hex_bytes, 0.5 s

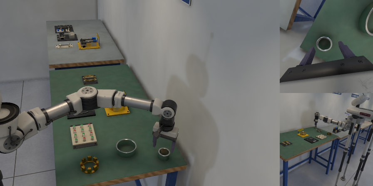R 168 891 954, 0 100 1, -93 0 38, 78. Base. Camera 955, 3 53 85, 100 -6 0

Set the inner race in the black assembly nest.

81479D95B8008008004A7800800800
